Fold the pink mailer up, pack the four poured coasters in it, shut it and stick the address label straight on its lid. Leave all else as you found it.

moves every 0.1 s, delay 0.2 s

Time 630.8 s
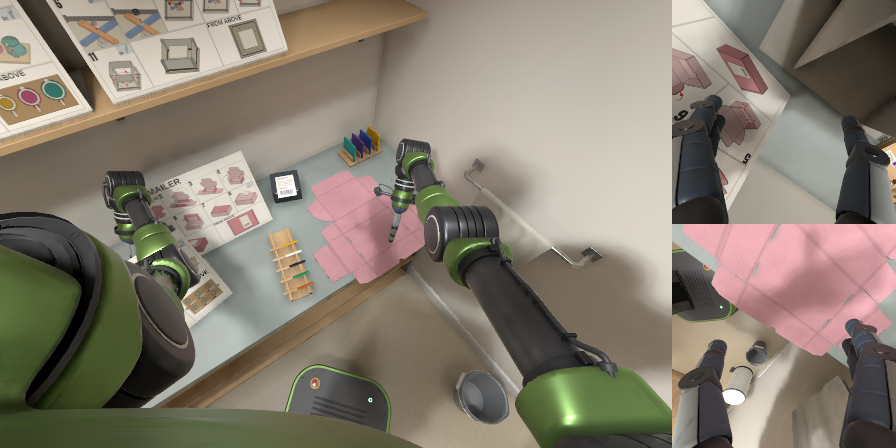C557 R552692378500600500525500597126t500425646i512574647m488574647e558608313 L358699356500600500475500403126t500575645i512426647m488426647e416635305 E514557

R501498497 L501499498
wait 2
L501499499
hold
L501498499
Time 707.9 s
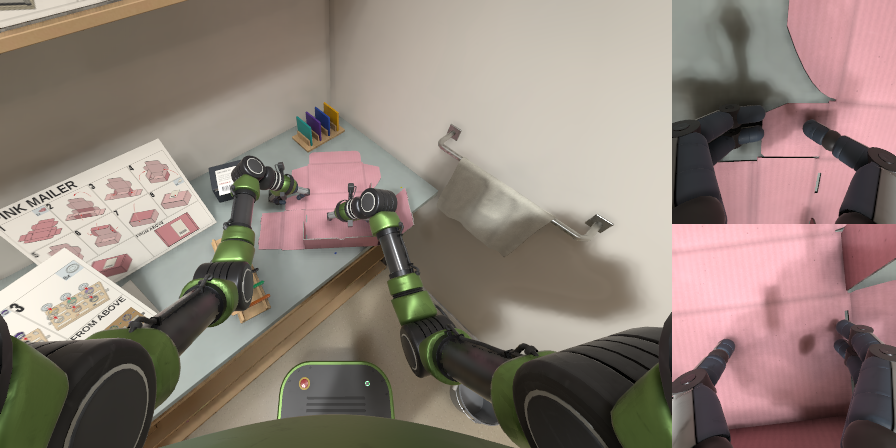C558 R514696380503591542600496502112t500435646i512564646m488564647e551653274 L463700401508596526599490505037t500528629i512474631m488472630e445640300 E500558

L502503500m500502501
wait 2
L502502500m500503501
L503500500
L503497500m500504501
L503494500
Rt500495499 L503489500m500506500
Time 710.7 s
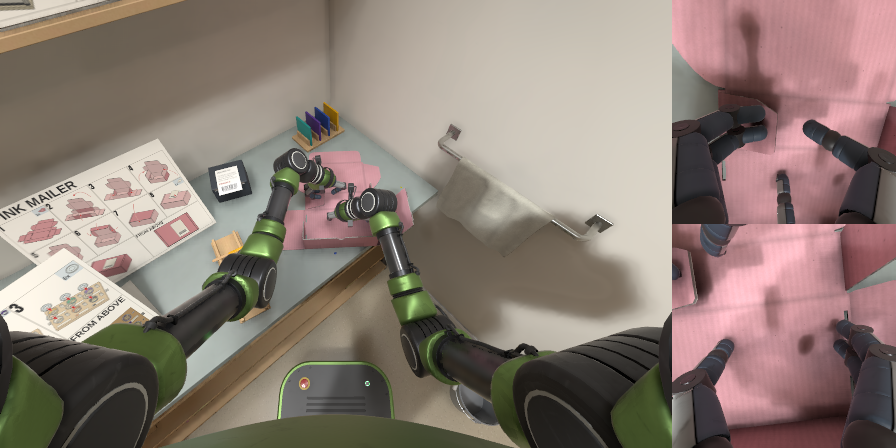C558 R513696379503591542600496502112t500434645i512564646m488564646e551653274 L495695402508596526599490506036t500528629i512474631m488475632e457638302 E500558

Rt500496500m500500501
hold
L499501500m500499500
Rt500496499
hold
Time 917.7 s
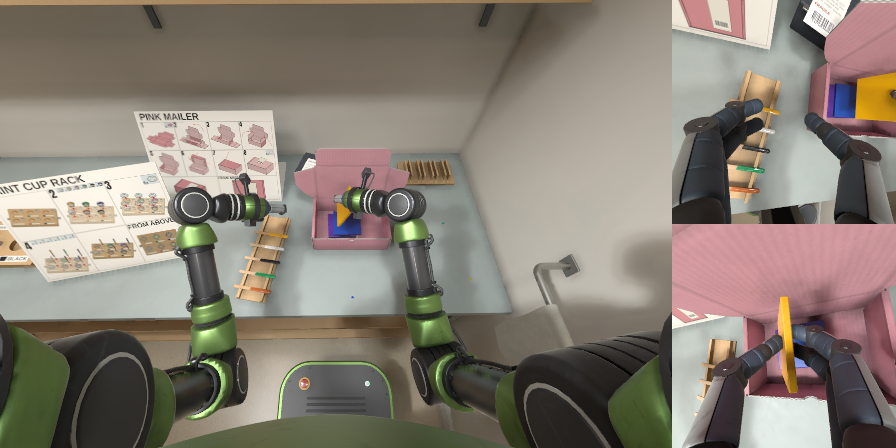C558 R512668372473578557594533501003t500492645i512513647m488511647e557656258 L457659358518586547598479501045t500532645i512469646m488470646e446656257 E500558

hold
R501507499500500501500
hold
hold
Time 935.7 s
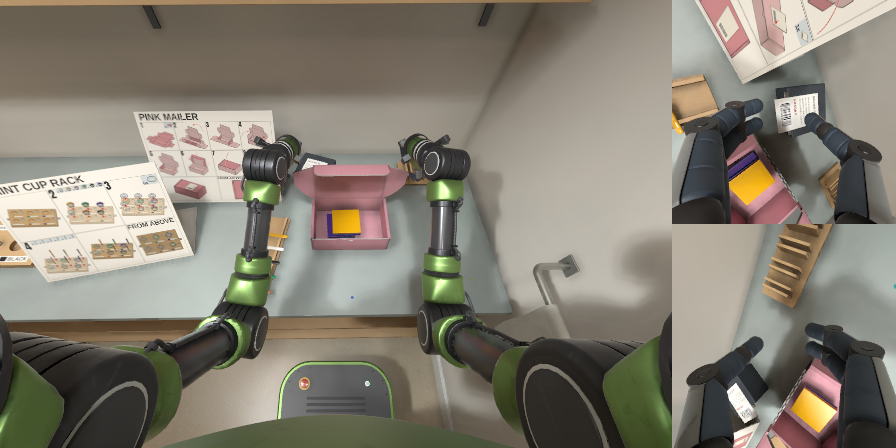C558 R556653399508587549550539423046t500468646i512531646m488531647e559650280 L469653397491587549548461579046t500532645i512469647m488469646e454650280 E500558

R494499495 L506499495
R496499490 L504499490
R497500484 L502500484
R497501479m500497499 L502501479
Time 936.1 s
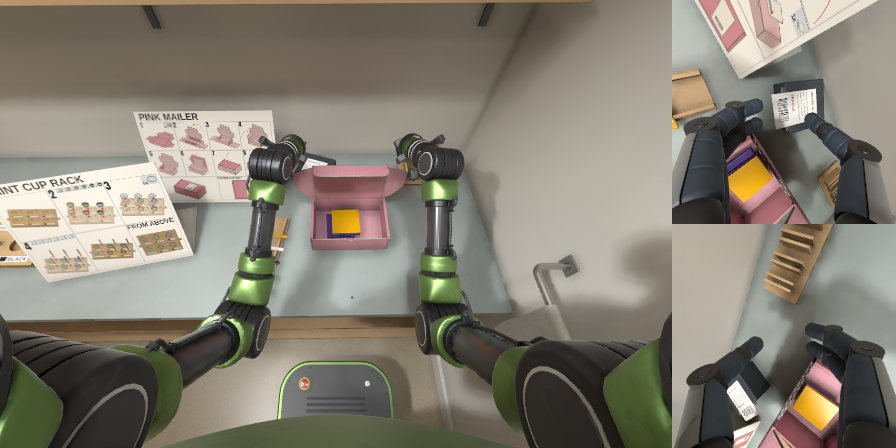C558 R554653398508587549550539423047t500468646i512531646m488533647e558651279 L471653397490587549548461579046t500532645i512469647m488468647e454650279 E500558

R498502477 L502503477
R497504476m500496499 L502504476m500503500
R497504477m500496499 L503504477
R495504477m500495499 L504504477m500504500
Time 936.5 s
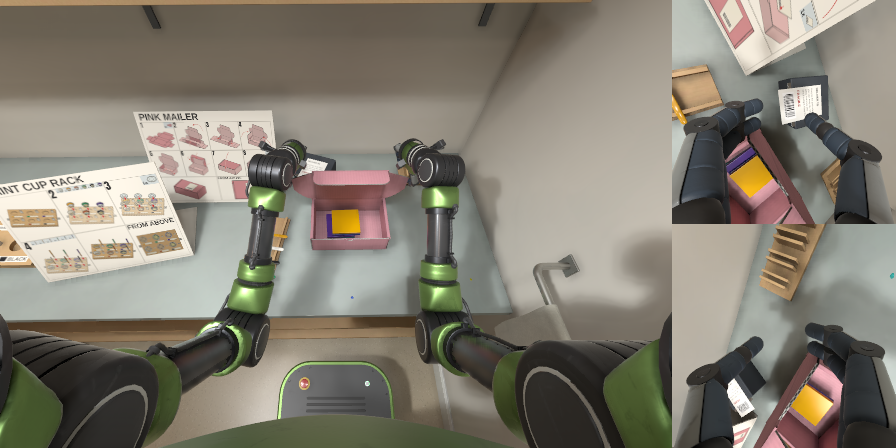C558 R554653393508586550550539423047t500468646i512531646m488533647e558653274 L472654391490586549548461578047t500532645i512469647m488467647e454652274 E500558

R492503478m500495500 L507503478
R489501480500498500500 L511501480500502499500
R486497483500495500500m500495500 L514498483500504499500m500504500
R482495486500490500500 L517495486500509499500
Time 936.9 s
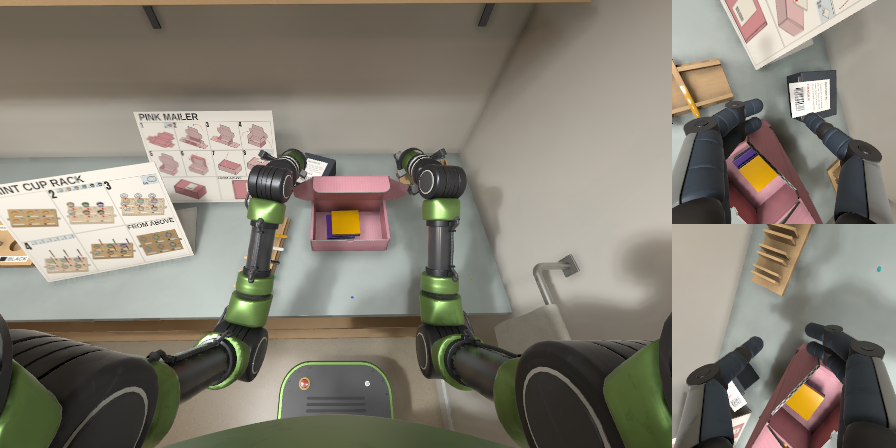C558 R553655386508586550551539423046t500468646i512531646m488532647e558654268 L473655384491586549548460578046t500532645i512469647m488468647e453654268 E500558

R481493489500487501500 L519494489500513500500
R484494492500489501500 L515494493500512500500m500503499
R491495495500493501500
L504497497m500502499
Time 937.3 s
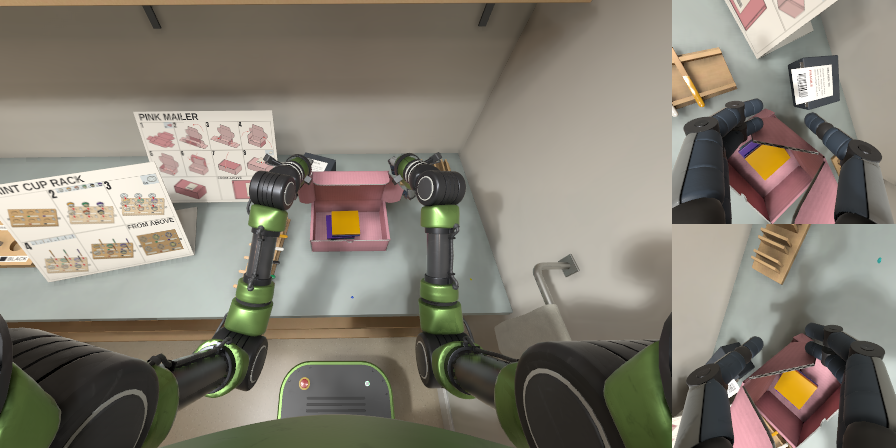C558 R548654382503586550558539429046t500468646i512531646m488531647e558655266 L478654381496586550555460573045t500532645i512469647m488469647e453654267 E500558

R498498498 Lt500501500
hold
hold
R492497494500496500500 L507497495500504500500
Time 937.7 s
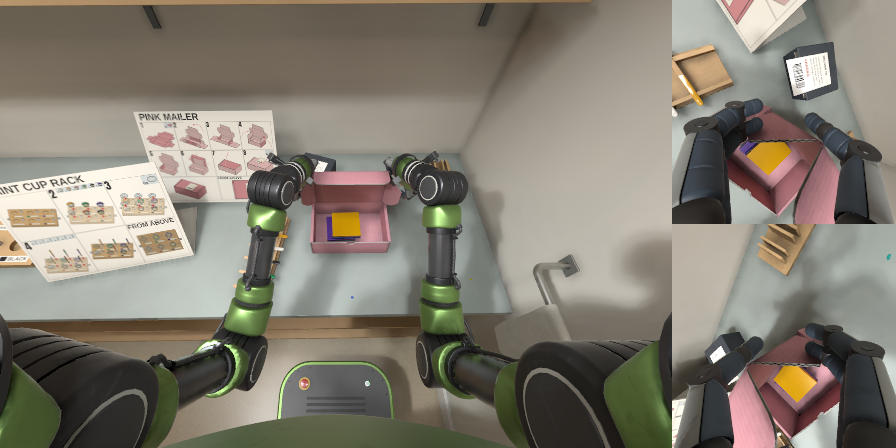C558 R546653382500586550561540431046t500468646i512531646m488531647e558655266 L480653380498586550559460570046t500532645i512469647m488469646e453654267 E500558

R485494491500491500500 L514495492500508500500t500500501
R480495492500490500500 L519495493500510500500
R479496495500492500500 L519496495500508500500
R481499496500495500500 L518499496
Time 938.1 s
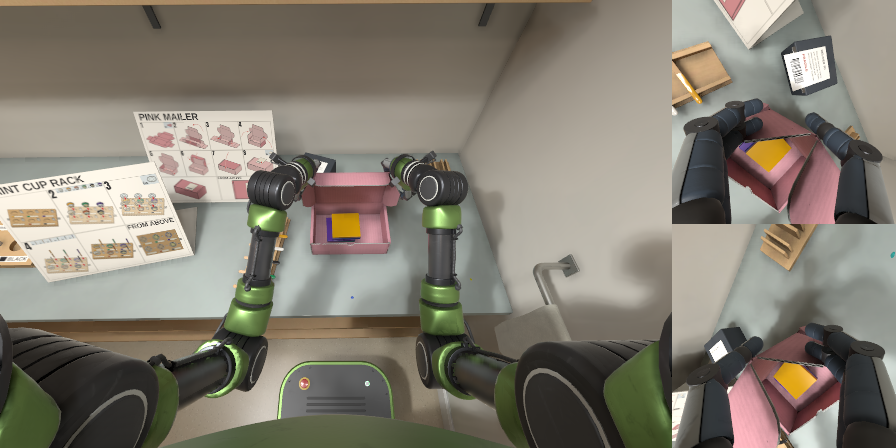C558 R543652380497586550566539436046t500468646i512531646m488531647e558655266 L483652379501586550563461567047t500533646i512469647m488468646e453654267 E500558

R484501495 L515501495500503499500
R488505488 L512505488t500499499
R492509481m500495499 L508509482m500506500
R495514476 L505514476
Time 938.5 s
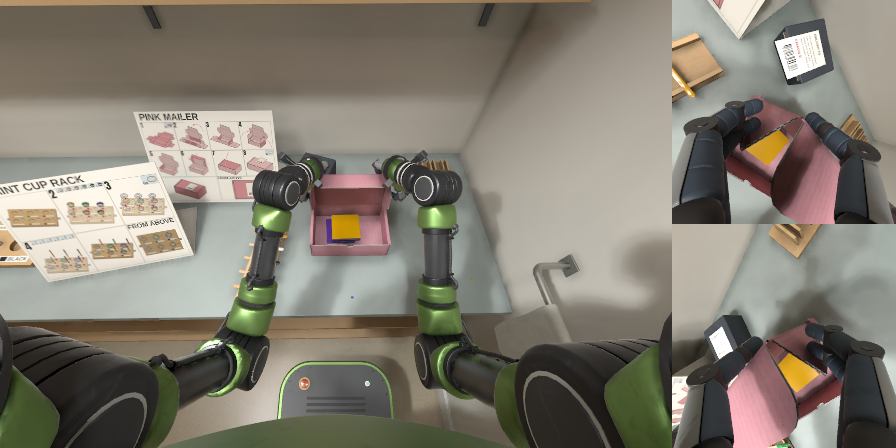C558 R538652378495587550568539439047t500468646i512531646m488532647e557655266 L488652378503586550566461564048t500533646i512469647m488467647e454654266 E500558

R498516476m500495499 L502516476
R499513482 L501513482
R500508489m500497499 L500508489
Rm500498500
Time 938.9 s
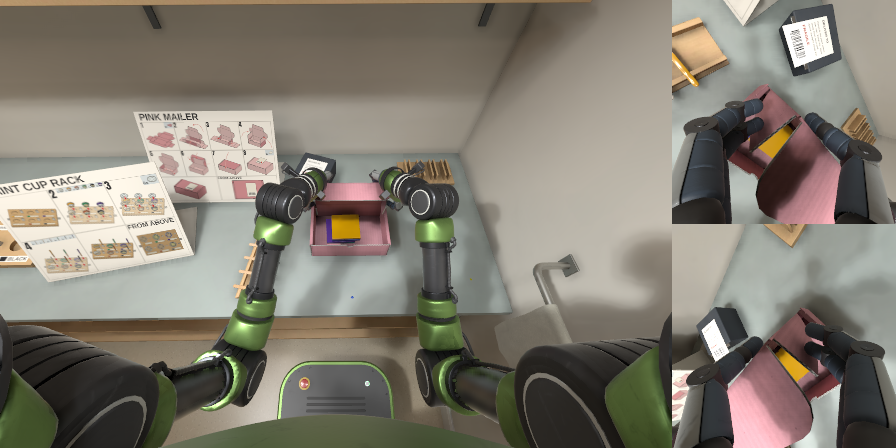C558 R537656372495586550568539439045t500468646i512531646m488529646e557656258 L489656371504586550567460563045t500532645i512469647m488471647e452656260 E500558

Rm500499500 L500502498
Lm500501499
Rm500500501
R499500498 L500500498m500500499
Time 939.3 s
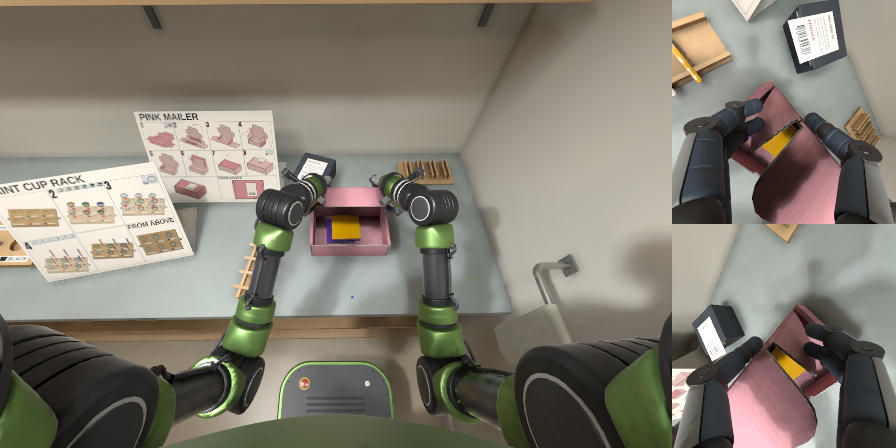C558 R537657371495587550568539439045t500468646i512531646m488529646e557657256 L489657370504586550566460563045t500532645i512469647m488471647e452656258 E500558

R499501494 L500502494
R499504489m500499500 L500504489m500499500
R499509484500501500500m500500499 L500509485
R499515482 L500515482t500500501
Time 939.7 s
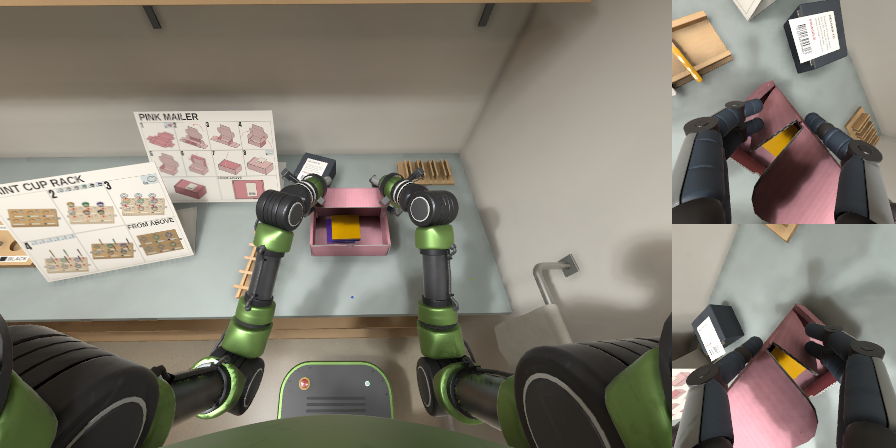C558 R537658369495587550568539438046t500468646i512531646m488530647e557657255 L489658369504586550566460563046t500532645i512469647m488470646e452656257 E500558

R499520483 L500520483m500500501
R500523485 L500523485
R500524488m500499500 L499524488t500499500
R500525490 L499524490
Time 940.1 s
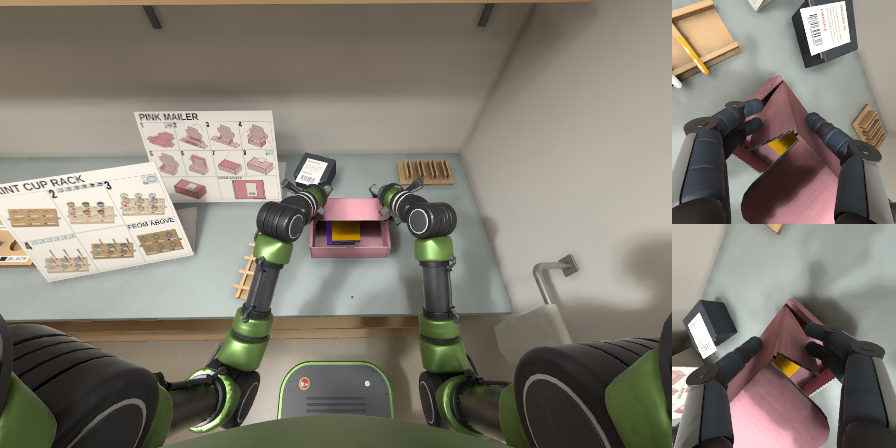C558 R537664365495587550568539438047t500467646i512531646m488531646e558657248 L489664364504586550566460563048t500533646i512469647m488468647e450657251 E500558

R500522493 L499522493m500502500
R500519495 L500519495
R500512497 L500513497t500498499
R500507498t500502499m500497500 Lm500503499
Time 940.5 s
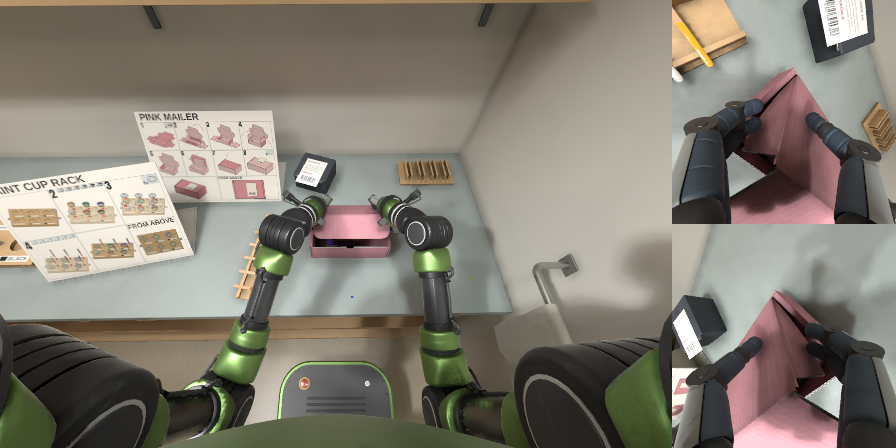C558 R537670363495587550568539438047t500467646i512531646m488532646e559657243 L489670362504586550566460563048t500533646i512469647m488467647e448657246 E500558

Lm500504499
hold
Rt500501500m500498500 Lt500498500m500505499
Rt500504500i500497500m500496500
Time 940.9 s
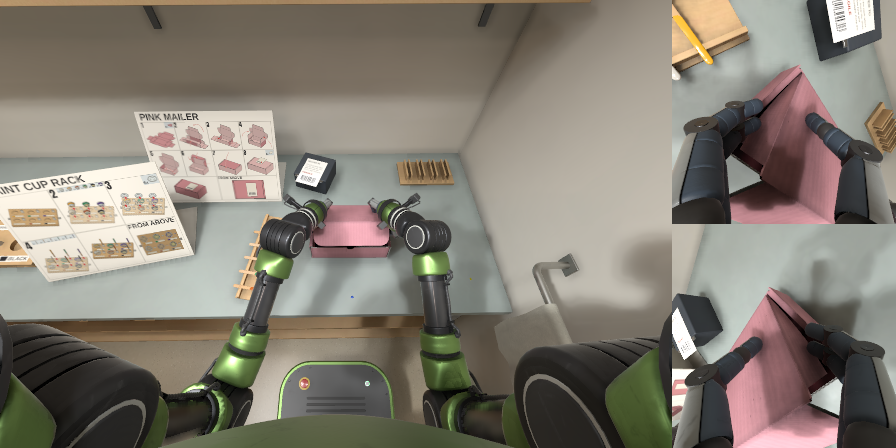C558 R537672363495587550568539438047t500467645i512531646m488533647e559657242 L489672362504586550566460563048t500533645i512469647m488467647e448657245 E500558

Rm500496499 L500500499501500500500m500505499
Rt500502500i500499500m500498500 L498500498507500500500m500505499
Rt500499500i500503500m500501500 L496500497515500499500
Rt500497500i500505500m500502500 L495500495521500499500m500505499
R501499497t500496500i500506500m500503500 L494501494524500498500t500497500m500505499
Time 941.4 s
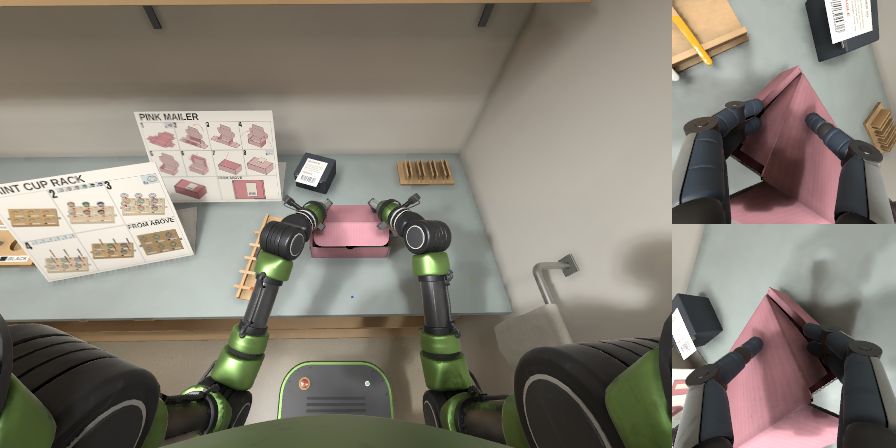C558 R537672362495587550568539438048t500467645i512530646m488534647e559657242 L488672362505582557566454559047t500533645i512469647m488469646e447657242 E500558

R504491486498500499500t500495500i500505500m500504500 L494503494523500498500m500504500
R508482474496500499500 L495506494521500498500m500503500
R510475463494500500500 L497509494518500499500
R509471458492499503500i500502500 L497510494515499499500m500501500
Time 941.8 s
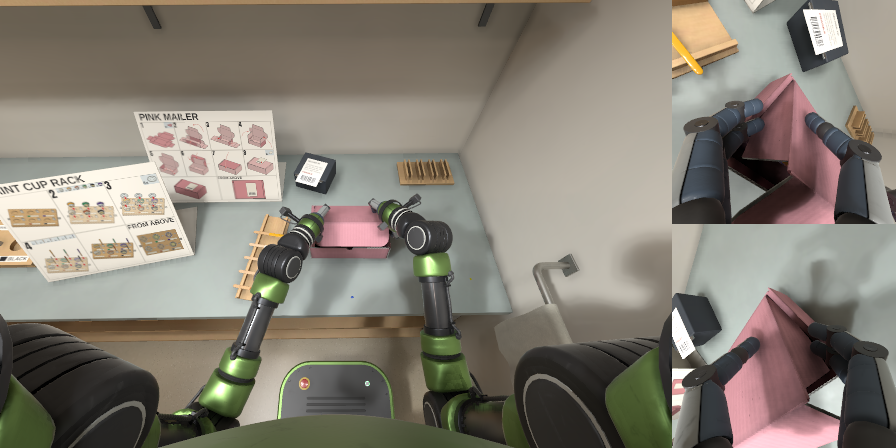C558 R538670359496587549568538437057t500463645i512535646m488538647e559657240 L487672361506568573566442548045t500532646i512469647m488472646e443656231 E500558

R498470460488497510500 L497509495m500500501
R485470463483494518500m500499499 Lm500498501
R473473470480492524500t500499500i500501500 L499505498502499500500m500495501
R464477477478492527500 Lt500494499m500493502
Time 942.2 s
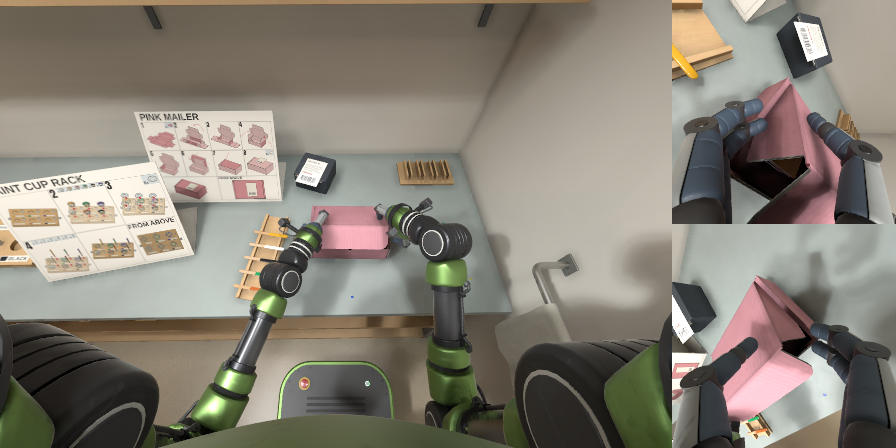C558 R538661348487591539567537435058t500462645i512537646m488538647e558657239 L486674360506558581565436541045t500535646i512469647m488476645e441655227 E500558

R456485490477493525500 Lm500491502
R450494502477495523500 Lt500493498m500489502
R447501513477496519500 Lm500487503
R448505517479498517500 Lt500492498m500486503
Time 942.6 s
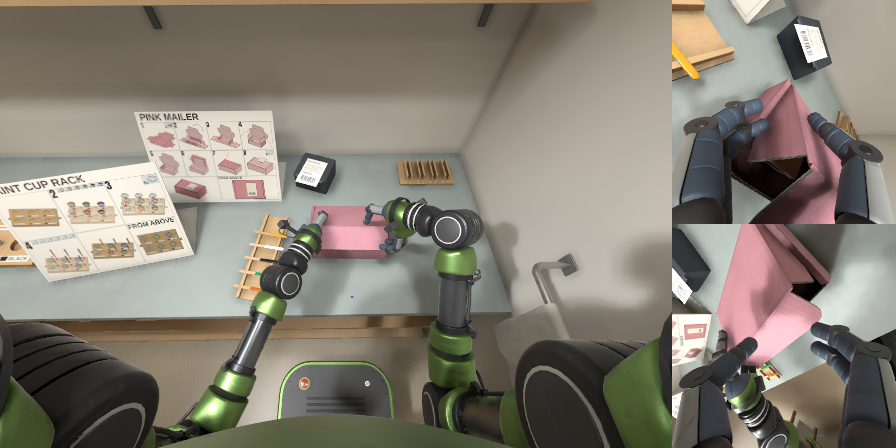C558 R525656342461591515561538431059t500461645i512537646m488537646e558657248 L486674360506557582565435541045t500535646i512469647m488477645e441655227 E500558

R462505514485499511500 Lm500484503
Lm500483503
R491501503497500503500 Lt500493499m500481503
R497500501 Lm500479503
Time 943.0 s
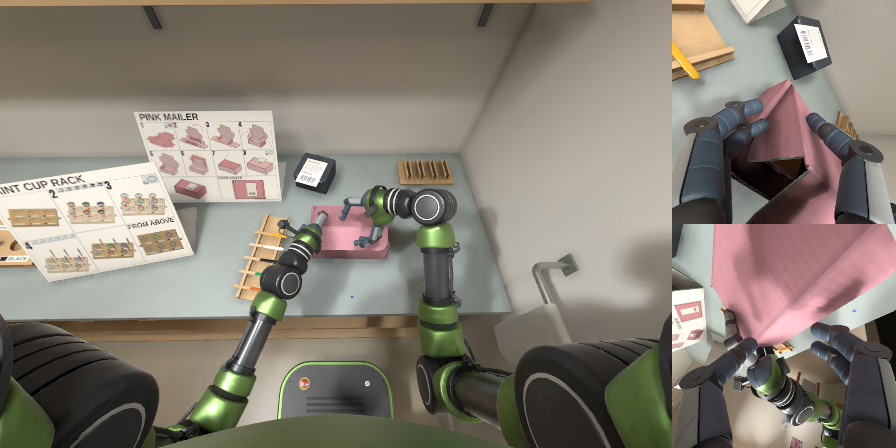C558 R512657346448585497558533425059t500461645i512537646m488537646e557656258 L486674360506557582564435541043t500533645i512469647m488476645e441655226 E500558

Lt500493499m500478503
Lm500477503
Lm500476503
Lm500475503
R499500500 L500505499t500494500m500474503
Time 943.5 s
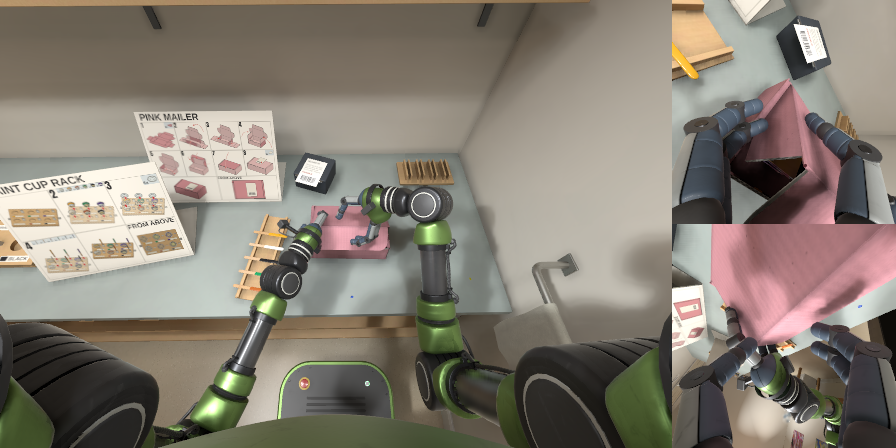C558 R511657346447585497557533425059t500461645i512537646m488537646e557656259 L486674360506557582564435541043t500532645i512469647m488475645e440655227 E500558

Lm500473503
Lm500471502
Lt500495499m500471502
Lt500496499m500470502
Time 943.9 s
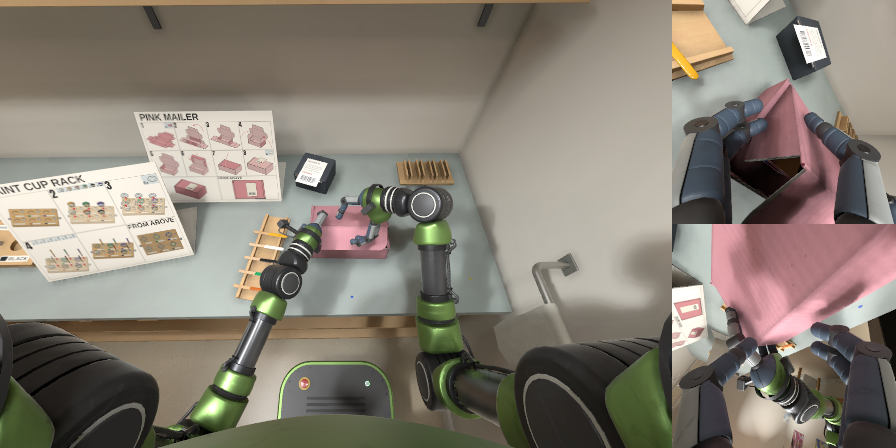C558 R511657346447585497557533425059t500461645i512537646m488537646e557656259 L486674360506557582564435541042t500530646i512469647m488474646e440655227 E500558

R499500500 Lm500469502
Lt500497499m500468501
Lm500467501
R498504501497500500500 Lt500498499m500466501
R497510504492501500500 Lm500465500
R496516507490501500500 Lt500499499m500464500
R497519508491501500500
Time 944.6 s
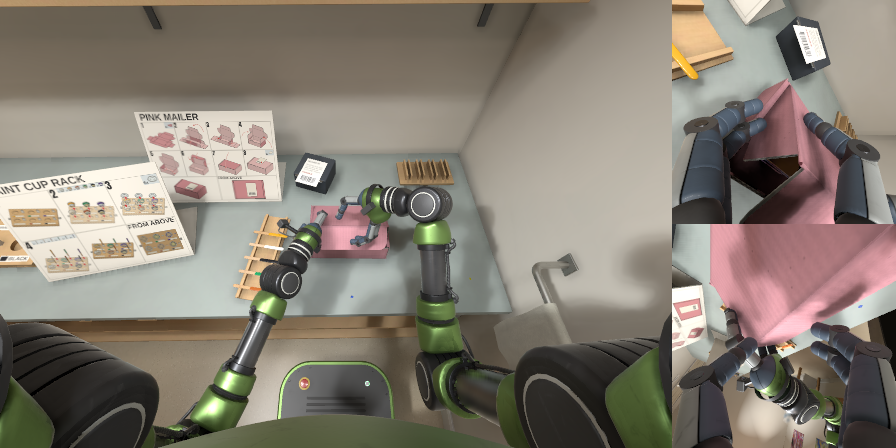C558 R511658347447585495557531424059t500461645i512537646m488537646e557656260 L486673360506557582564435541042t500530645i512469647m488473646e440655227 E500558

R498519509 Lm500463500
R499518509500500500500 Lt500499500m500462500
R499516511500500500500 Lm500461499
R499516514494500500500 Lt500500501
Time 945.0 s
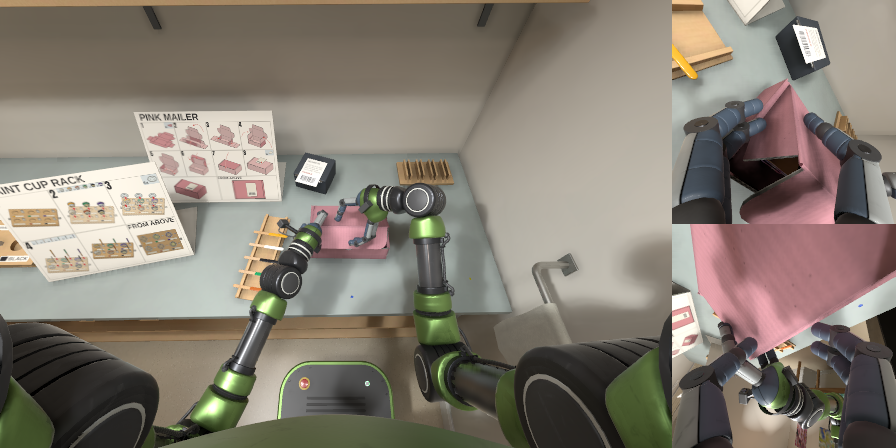C558 R510664349447584489557526422059t500461645i512538646m488537646e556656263 L486673360506557582564435541042t500530645i512469647m488473646e440655227 E500558

R499515513491500500500i500500501 Lt500501500m500460498
R499512510494500500500 Lt500502500m500459498
R499509505t500500501 Lm500459498
Ri500497500 Lm500459498
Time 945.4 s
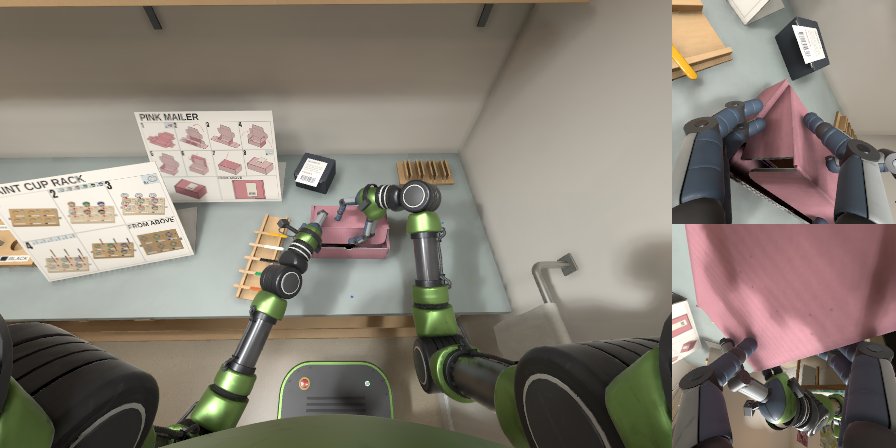C558 R510669353447583484557521420060t500461645i512540647m488537646e556655267 L486673360506557582564435540043t500531645i512469647m488472646e440655227 E500558

Ri500496500 Lm500458498
Ri500495500
Lm500458497
Ri500494500 Lm500457497
hold
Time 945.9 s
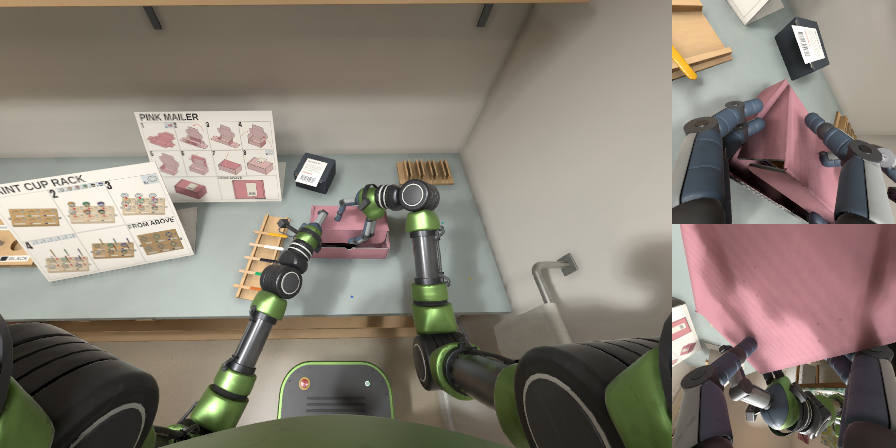C558 R510670353446583484556521420061t500461646i512541647m488537646e556655267 L486673361506557582564435540045t500532645i512469647m488471646e440655227 E500558

R499503499503500499500i500494499
R499507498506500499500i500493499
R499511496510500499500 Lm500457496
R499514496512499500500
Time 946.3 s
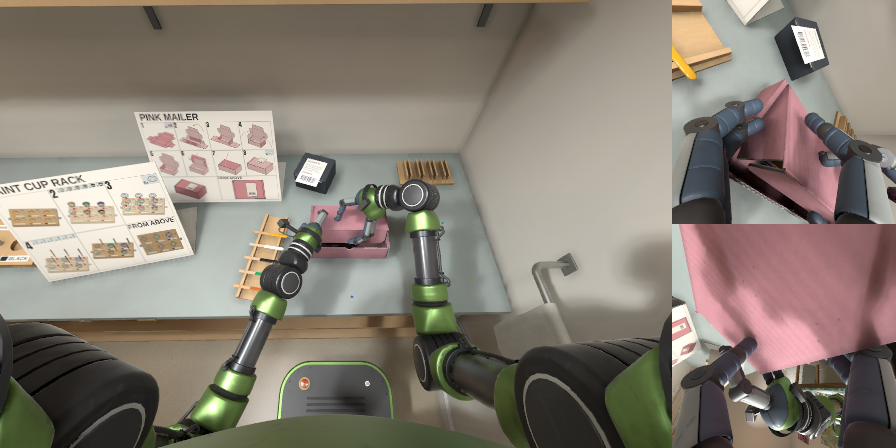C558 R510670353447583485556522420061t500461646i512539647m488537646e556655266 L486673361506557582564435540045t500532645i512469647m488471646e440655227 E500558

R499513496511499500500t500501499i500493499 Lm500456496
hold
hold
Rt500502500
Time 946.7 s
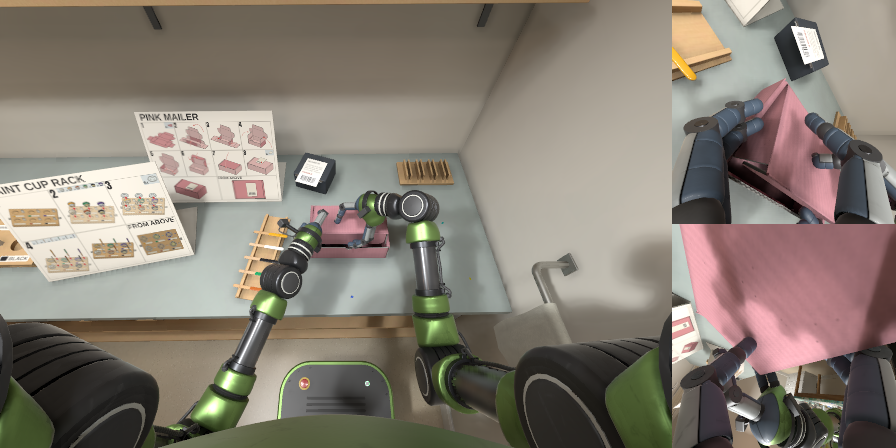C558 R510673352447584494557531424060t500460645i512538646m488537646e557656259 L486673361506556582564435540046t500532645i512469647m488470646e440655227 E500558

hold
Rt500503501
hold
R500500497t500503500 L494501497
R501498491498500499500t500503500 L485487494
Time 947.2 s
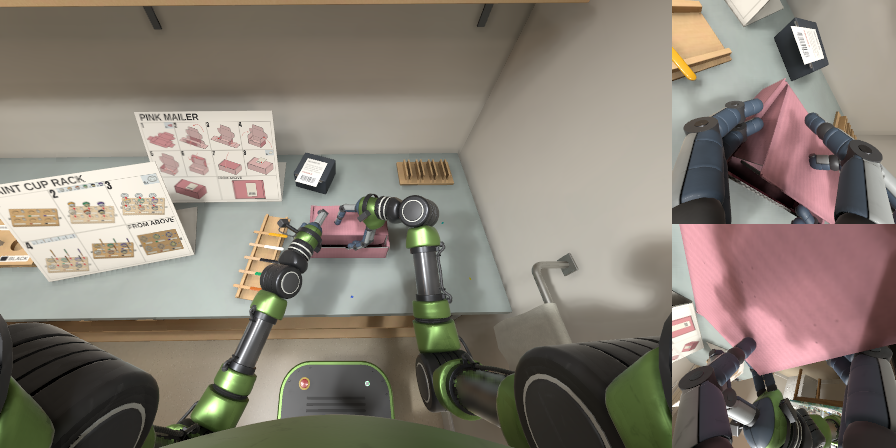C558 R510674352447584496557532424060t500460646i512538646m488537646e557656259 L486673361506556582564435540046t500532645i512469647m488470646e440655227 E500558

R501497489t500504500i500495500 L474473491
R501496490 L464457492m500503500
R501499491497500500500t500504499i500496500m500498500 L456454490m500531503
R501503490494500500500t500506499i500495499m500496500 L450454490m500536503
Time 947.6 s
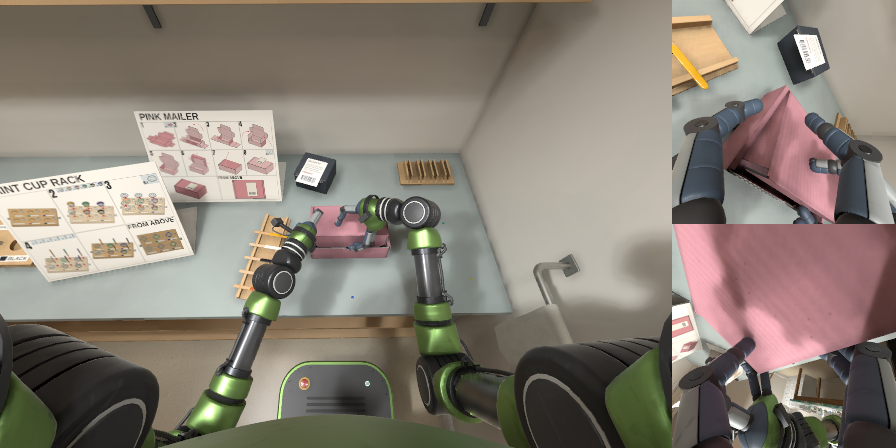C558 R511673349447585495557531424061t500459646i512537647m488537646e558657256 L480667358506558581565435541065t500532645i512469647m488431644e442654222 E500558

R501508490491500500500 L456462493m500526500
R500513491491500500500t500506500m500496500 L470476496
R500517493493500500500t500506500i500497500m500497500
R500519494t500504500i500501500m500501500 Lm500502500
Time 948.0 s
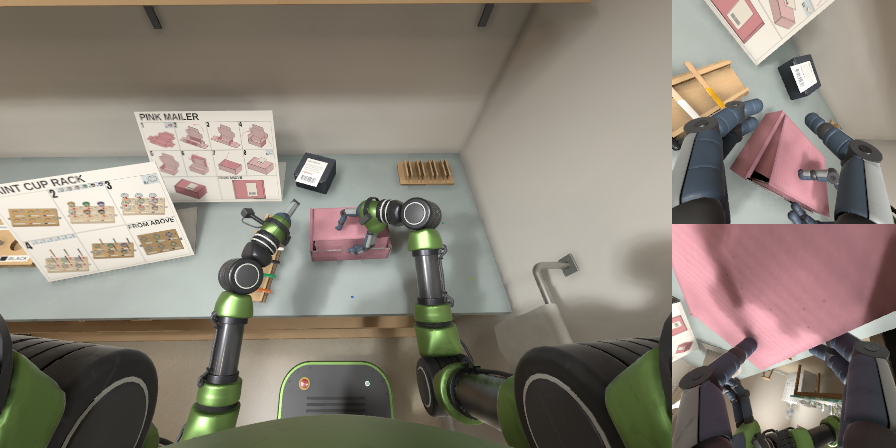C558 R511674347447584489556525421055t500462645i512533646m488534646e557657257 L467655356506557582565435541047t500532645i512469647m488467646e446654220 E500558

R500518495t500498500i500505501m500505500 L498498498
R500518496i500506501
R500515497i500505501
R500511498i500502500
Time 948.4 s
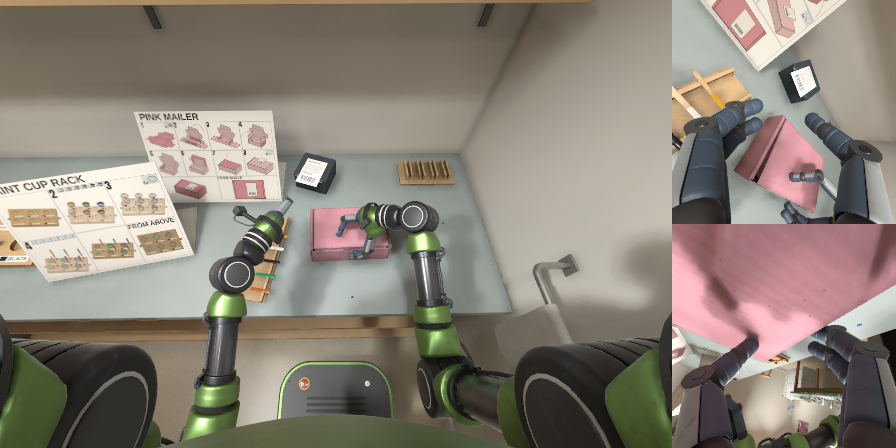C558 R511680345447583486556523421057t500462645i512536646m488536646e558657255 L465654356506557582565435541046t500532645i512469647m488468646e447654219 E500558

Rt500499501
hold
hold
hold
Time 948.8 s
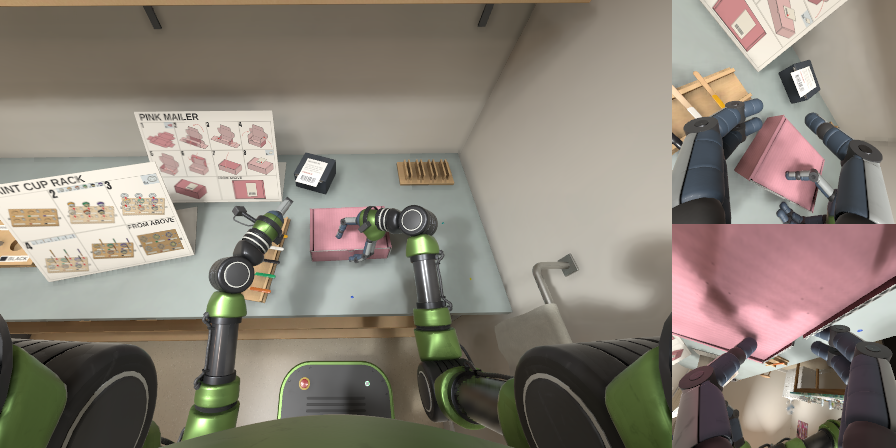C558 R511682345446583487556524421060t500461645i512538647m488538646e558657254 L465654356506557582565435541046t500532645i512469647m488468646e447654220 E500558

hold
L500500500
L500500501
L500501501
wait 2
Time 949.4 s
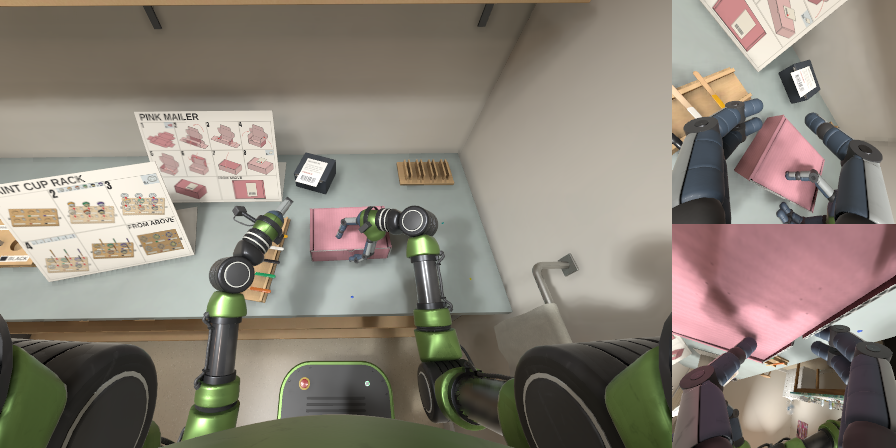C558 R511682345446583487556524421060t500461645i512538647m488538646e558657254 L465654356506557582565435541046t500532645i512469647m488468646e447654220 E500558

Rt500501500
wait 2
R507487496t500505500i500495500m500495500 L501500497496510516500t500496500i500505500m500505500
R516471494500499497500 L502500495492520532500
R528460497508495493500t500505500i500495500 L503500496491528546500t500496500i500505500
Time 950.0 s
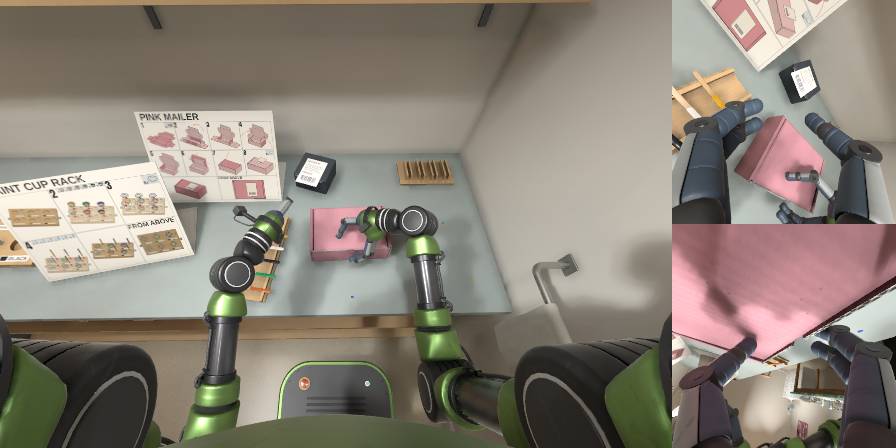C558 R511682345446583487556524421060t500461645i512538647m488538646e558657254 L465654356506557582565436541046t500532645i512469647m488468646e447654220 E500558

R536459501517491488500t500505500i500495500m500495500 L504501499493531552500t500496500i500505500m500504500
R542466506525488483500t500505500i500495500m500495500 L507502507498533553500t500496500i500504500m500504500
R544473509530486480500t500505500i500495500 L511502515503535553500t500496500m500504500
R544478511532485478500t500505500i500495500m500496500 L514503523509537551500t500497499i500503499
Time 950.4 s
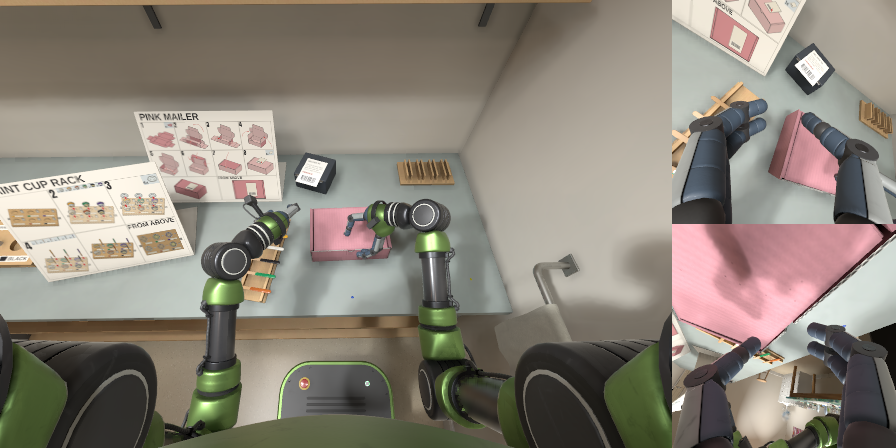C558 R520671344453588493562527426048t500467645i512532647m488532646e558657254 L466655355499565576595476521036t500527645i512475646m488474646e447656231 E500558

R544481512533484478500t500505500i500495500m500496500 L516503529512538549500t500498500i500501500
R544481513533484478500t500505500i500495500m500496500 L517504533515539548500t500496499i500504499m500503499
R544482513533484478500t500505500i500495500m500496500 L518504535516540548500t500500501i500500501m500501501
R544482512533484478500t500505500i500495500m500496500 L517505536516540548500t500496499i500503499m500504499
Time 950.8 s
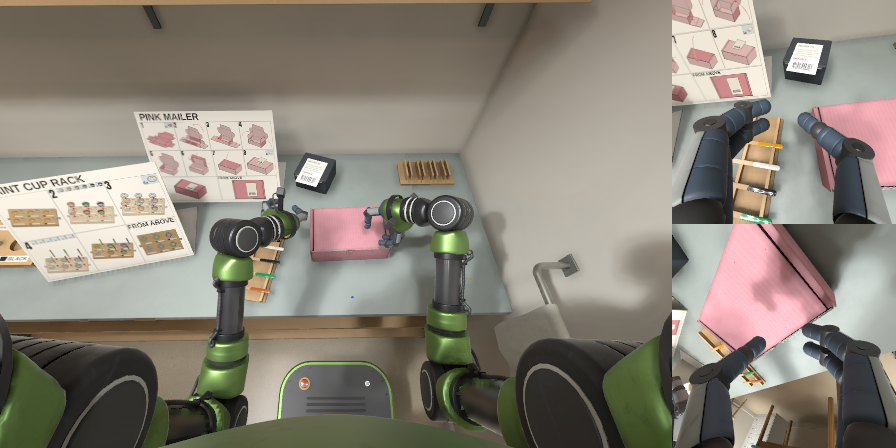C558 R534665349473595519579533448037t500473645i512526647m488527646e559657252 L470656363496556583594531484029t500524645i512478646m488477646e448657244 E500558

R544483512533484478500t500505500i500495500m500496500 L515507537517540548500t500502501i500498501m500499501
R546483508532483477500t500505500i500495500m500496500 L511511539517540547500m500499500
R547485501529483476500t500505500i500495500m500496500 L506517541516540546500
R545489480518482476500t500505500i500495500m500496500 L496528542515536543500i500499500
